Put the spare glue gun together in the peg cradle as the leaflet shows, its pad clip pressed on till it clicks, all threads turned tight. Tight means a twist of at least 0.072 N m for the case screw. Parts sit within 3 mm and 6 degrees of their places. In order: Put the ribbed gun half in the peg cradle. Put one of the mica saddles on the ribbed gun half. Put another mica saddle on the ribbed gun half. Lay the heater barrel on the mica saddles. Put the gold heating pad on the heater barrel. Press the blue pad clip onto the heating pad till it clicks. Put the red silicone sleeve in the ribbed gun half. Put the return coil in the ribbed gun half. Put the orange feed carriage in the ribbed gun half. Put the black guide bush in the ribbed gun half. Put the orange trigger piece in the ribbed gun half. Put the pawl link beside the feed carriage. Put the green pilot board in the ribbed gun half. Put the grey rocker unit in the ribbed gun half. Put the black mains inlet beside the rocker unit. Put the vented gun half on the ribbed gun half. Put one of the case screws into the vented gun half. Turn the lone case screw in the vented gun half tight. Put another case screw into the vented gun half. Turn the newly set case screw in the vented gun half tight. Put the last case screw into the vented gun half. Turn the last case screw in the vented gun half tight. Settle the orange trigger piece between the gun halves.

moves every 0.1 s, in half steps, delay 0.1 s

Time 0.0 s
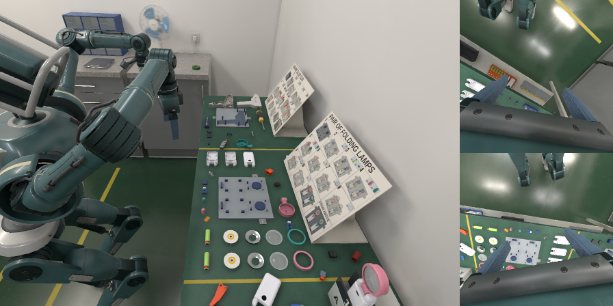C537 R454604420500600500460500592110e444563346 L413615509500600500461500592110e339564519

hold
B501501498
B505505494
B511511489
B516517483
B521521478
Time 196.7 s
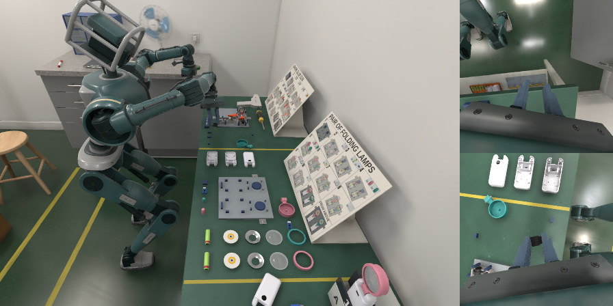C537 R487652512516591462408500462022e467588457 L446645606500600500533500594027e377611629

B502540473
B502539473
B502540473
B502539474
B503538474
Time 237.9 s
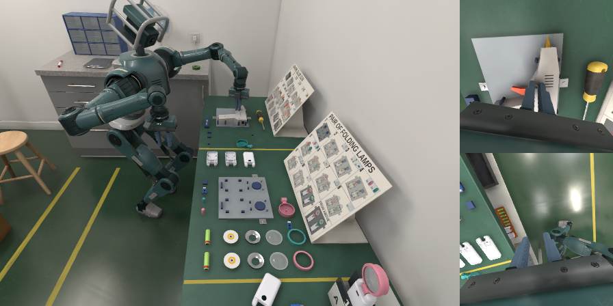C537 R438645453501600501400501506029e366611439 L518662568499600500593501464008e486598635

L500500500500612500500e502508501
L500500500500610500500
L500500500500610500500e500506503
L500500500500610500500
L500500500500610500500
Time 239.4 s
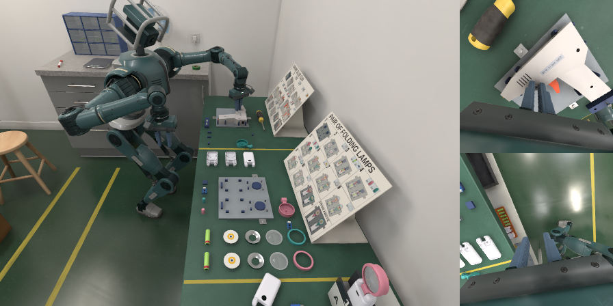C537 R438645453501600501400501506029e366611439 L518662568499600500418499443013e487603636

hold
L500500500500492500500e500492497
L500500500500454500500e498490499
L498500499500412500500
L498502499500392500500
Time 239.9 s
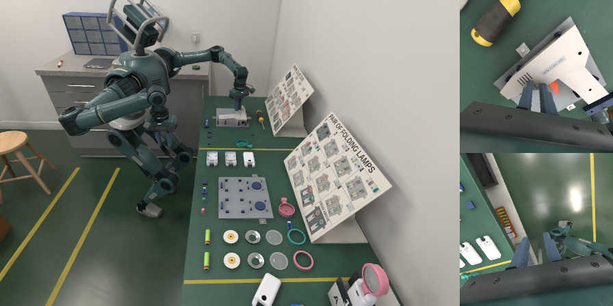C537 R438645453501600501400501506029e366611439 L518661568499600500427499432015e487602636

L500500500500390500500e500490497
L500500500500390500500
L500500500501388498500
L500502500500388500500e498490499
L500500500500390500500
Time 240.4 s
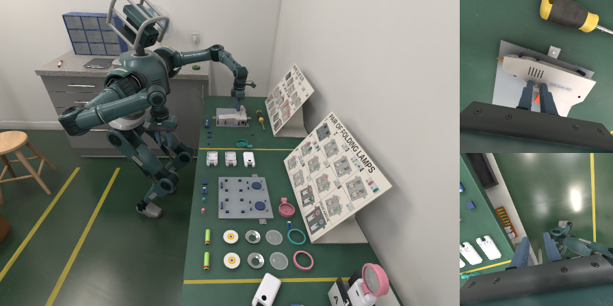C537 R438645453501600501400501506029e366611439 L518662568500600500521500402015e486600636

L500498500500390500500
L500500500500390500500e498486496
L500500500500388500500
L500500500500388500500
L500500500500390500500e498488496
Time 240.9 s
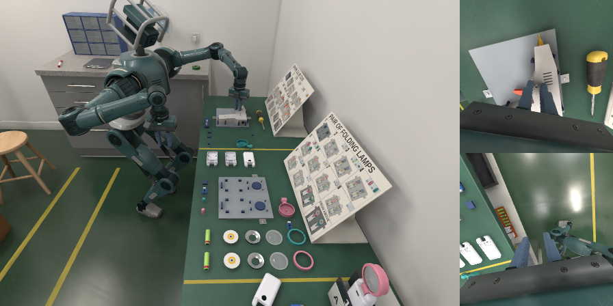C537 R438645453501600501400501506029e366611439 L518662568500600500595500468015e486597635

L500500500500390500500
L500500500500388500500
L500500503499388502500e498488496
L500500500499390502500
L500500500500390500500
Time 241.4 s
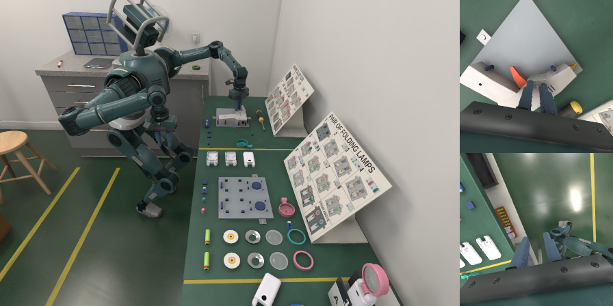C537 R438645453501600501400501506029e366611439 L518662568500600500576501566015e485594634

L500500500500388500500e497484495
L500500500500388500500
L500500500500390500500
L500500500500390500500e495484493
L500498500500390500500
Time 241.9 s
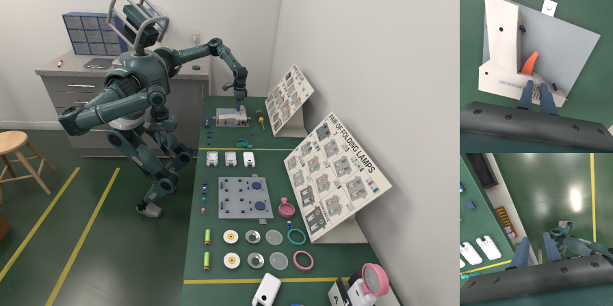C537 R438645453501600501400501506029e366611439 L518662568500600500482500598015e485591633

L498498499500390500500e495482491
L500500500500388500500
L500500500500390500500e495480491
L500500500500388500500
L500500500500396500500
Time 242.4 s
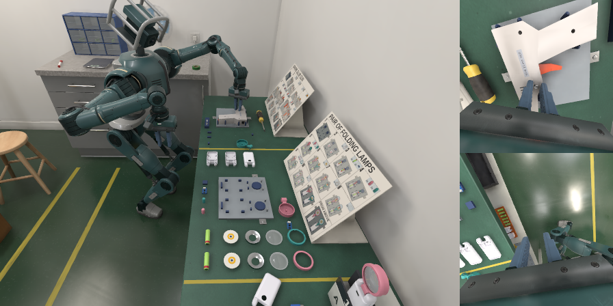C537 R438645453501600501400501506029e366611439 L518662568499600500406499534015e483586631

L500502500500434500500
hold
hold
L500500500500500500485
hold
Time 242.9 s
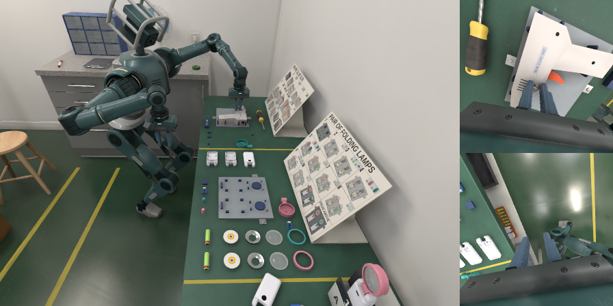C537 R438645453501600501400501506029e366611439 L518662568499600500401499485015e483584630

hold
hold
L500500500500508500500e497494497
L500500500500546500500e500502503
L500500500500588500500
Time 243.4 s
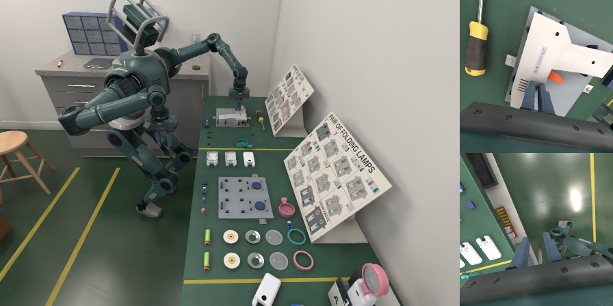C537 R438645453501600501400501506029e366611439 L518662568499600500401499487008e482584630

L500500500500608500500e506518508
L500500500500610500500
L500500500500610500500
L500500500499610502500e504514508
L500500500499610502500
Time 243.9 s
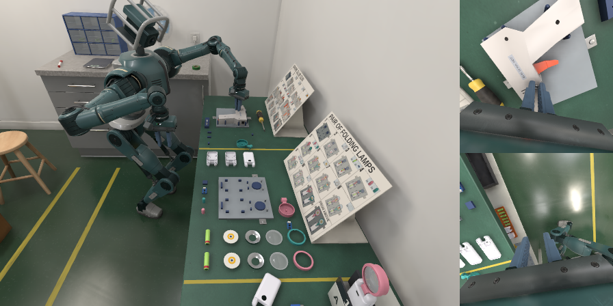C537 R438645453501600501400501506029e366611439 L518662568500600500431500572008e484589632

L500500500500610500500
L500500500500612500500e503514505
L500498500500610500500
L500498500500612500500
L500500500500610500500e503512503
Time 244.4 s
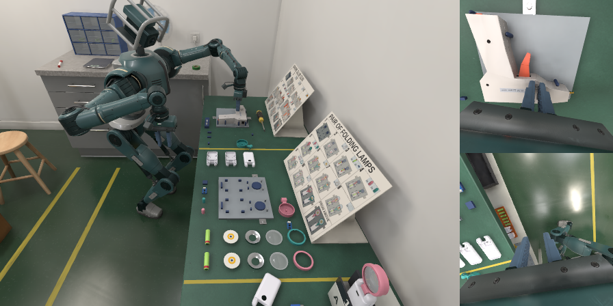C537 R438645453501600501400501506029e366611439 L518662568499600500528500596008e485593634

L500500500500610500500
L501498498500612500500e503510500
L500500500500612500500
L500500500500612500500e501508506
L500500500500610500500
